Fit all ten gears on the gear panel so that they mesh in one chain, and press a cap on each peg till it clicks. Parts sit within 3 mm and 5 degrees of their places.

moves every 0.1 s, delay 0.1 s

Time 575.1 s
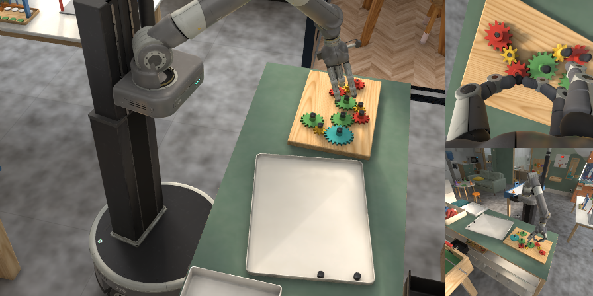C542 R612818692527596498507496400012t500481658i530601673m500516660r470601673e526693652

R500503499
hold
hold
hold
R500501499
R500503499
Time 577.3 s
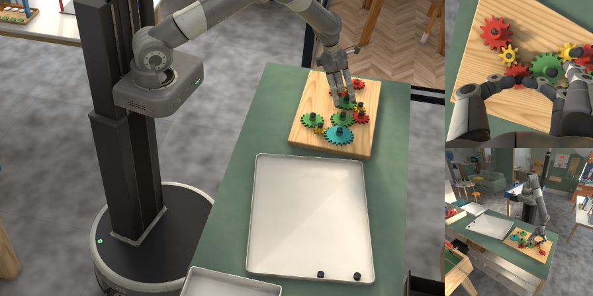C542 R613823692528596499507496400012t500481658i530595676m500516660r470595676e528695652

R499500499m500493497
R499499499t500502499m500497499
Rt500499500m500501500r500501500
Rt500498500m500502500
Rt500497500m500504500
Rm500503500
R500499500
R500493500i500514493m500501500r500512493
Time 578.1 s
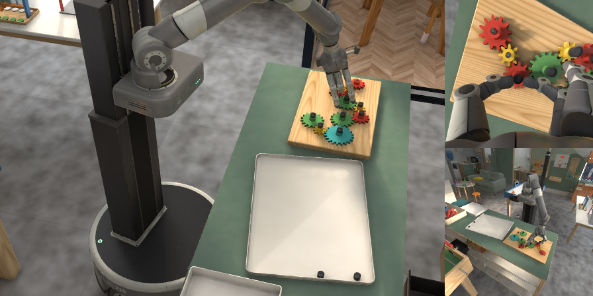C542 R613823692528596498507496400018t500478658i530595676m500519660r470596676e527695652

R500486499i500517491r500516491
R499477495500502500500i500517490r500516490
R497473487500503501500i500516489r500514490
R494476471500506501500i500514489r500511491
R491484456500510501500r500511491
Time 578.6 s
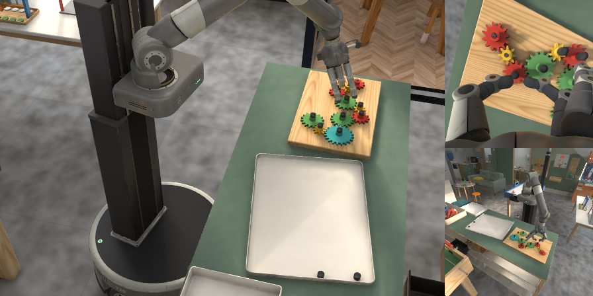C542 R612813688528596498504497400019t500478658i530617664m500519660r470615665e523686648

R489491448500512501500i500505495
R489495447500512501500i500503497e491484478
R489498446500512501500r500502498e492487478
R489500446500512501500e493488481
R489500447500512501500e493490482
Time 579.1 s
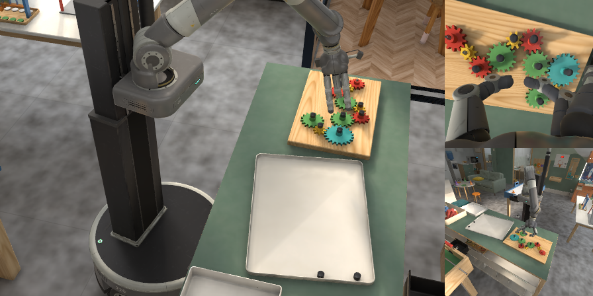C542 R606809659526596492481497402019t500478658i530624657m500520660r470624657e517677637

R490499447499512501500e493491482
R489500446499512501500
R489500446500512501500
R489500447500512501500
R489500447500512501500
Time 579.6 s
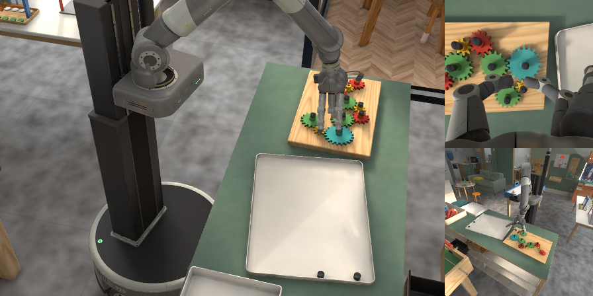C542 R599809629522597487459497409019t500478658i530624657m500520660r470624657e514673627

R489500446500512501500
R489500446500512500500e495498479
R489500446500512500500e496499478
R489500446500513501500e496500479
R489500447500512501500
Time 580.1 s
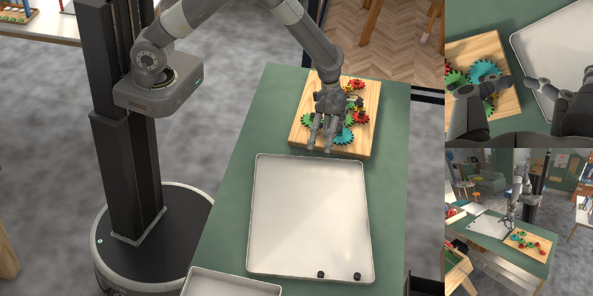C542 R593809600518597483439497421019t500478658i530624657m500520660r470624657e511672615

R489500447500512501500
R489500447500512500500
R489500447500512500500
R489500446500512501500
R490499446500512500500e498507476
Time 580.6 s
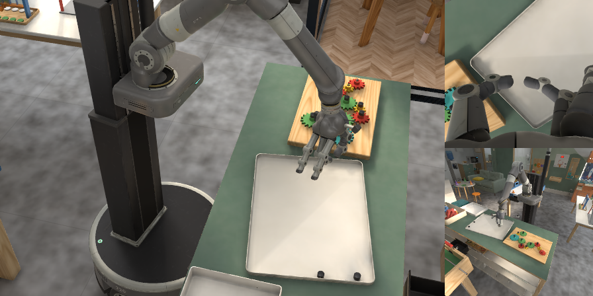C542 R587809570512597480423496437019t500478658i530624657m500520660r470624657e510674604

R489500447500512500500e497508475
R488500446500512500500
R489500446500512500500
R490500446500512500500
R490500447500512500500
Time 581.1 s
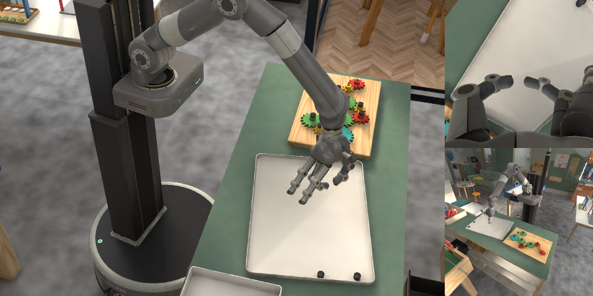C542 R580809541507597478410497457019t500478658i530624657m500520660r470624657e509680591

R488500446500512500500
R489500446500512500500e499518474
R489500446500512500500
R489502447500512500500
R489505447500512500500
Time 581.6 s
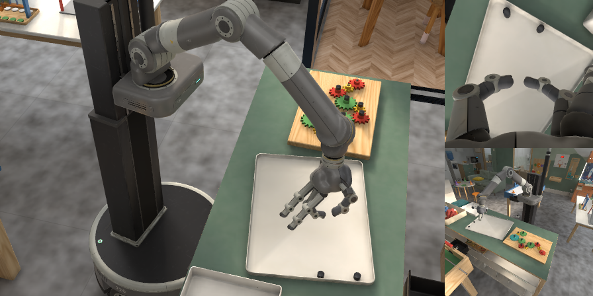C542 R574809511501598478402496479019t500478658i530624657m500520660r470624657e509691578

R490511449500512500500
R491517453500511500500
R492523462500508500500
R495525474500505499500
R497523485499503499500
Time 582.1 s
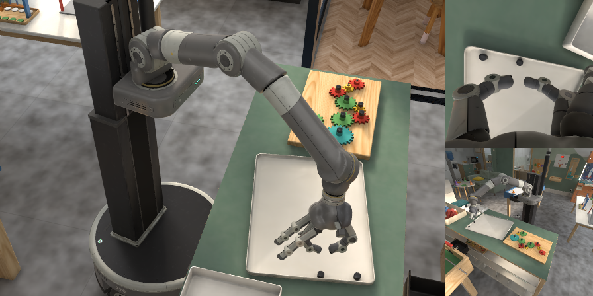C542 R569818486496598480400496498019t500478658i530624657m500520660r470624657e510711566

R499519493
R500511498499501500500
R500505500
hold
hold
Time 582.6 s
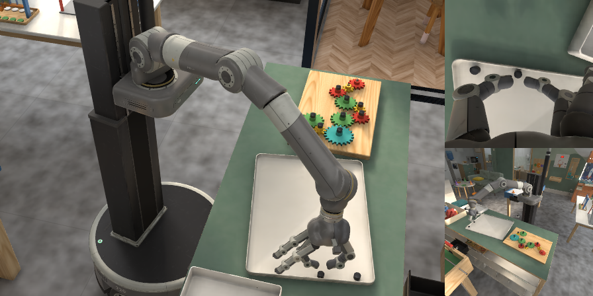C542 R568825484496598479400496500019t500478658i530624657m500520660r470624657e511716565

hold
R500505500
R500511500
R500515499
R500515499
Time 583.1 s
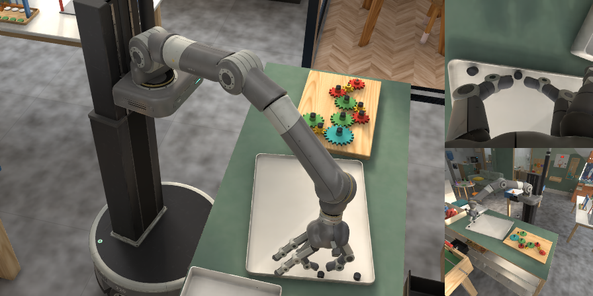C542 R568829483496598479400496500019t500478658i530624657m500520660r470624657e512719564

R500512500
R500509501
R500504500
hold
hold
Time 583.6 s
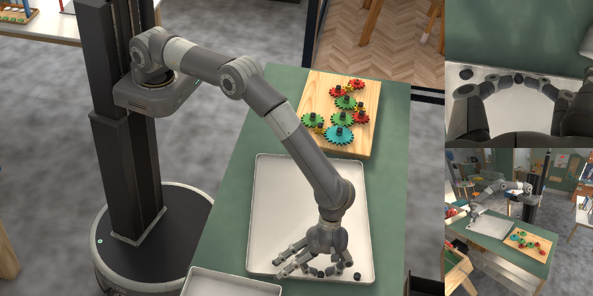C542 R568833483496598479400496500019t500478658i530624657m500520660r470624657e512721564

hold
Rt500504500m500496500
R500501500t500505500m500495500
Rt500505500
R500501500t500504500m500499500
Rt500500499i500499501m500497499r500499501
Rt500501498i500496503m500495497r500496504
